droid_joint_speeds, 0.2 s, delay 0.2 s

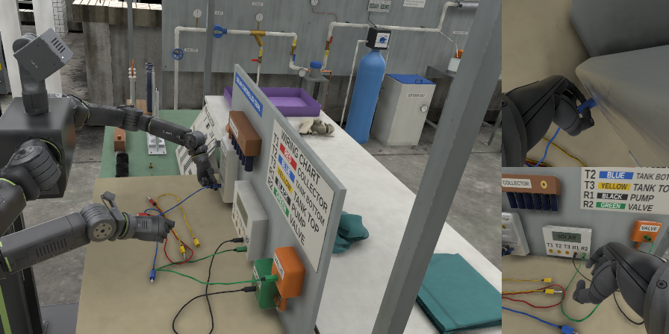R joints 113 121 -115 142 -98 34 -137, 372 -308 190, 29 60 -74, 96 -20 21, 15, tips 14 20 91, 14 59 91, 6 36 62, -8 34 55, -18 33 50. L joints 64 41 -73 85 -98 55 -43, 610 108 62, 29 -89 -36, -12 -40 91, 2, tips 13 -30 90, 15 -50 92, 6 -38 53, -9 -36 47, -18 -36 43. Torso joints 674. Base. Camera 317 -1246 879, 26 85 -46, 96 -25 10

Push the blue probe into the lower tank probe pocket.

[0.00, 0.00, 0.00, 0.00, 0.00, 0.00, 0.00, 0.82, 0.000, 0.000, 0.000, 0.000, 0.000, 0.000, 0.000, 0.000, 0.000, 0.000, 0.000, 0.000, 0.000, 0.000, 0.000, -0.01, 0.03, 0.00, 0.05, -0.01, 0.00, 0.03, 1.00, -0.003, 0.013, 0.011, -0.003, -0.008, 0.016, 0.000, 0.000, 0.000, 0.000, 0.000, 0.000, 0.000, 0.000, 0.000, 0.000, 0.000, 0.000, 0.00]
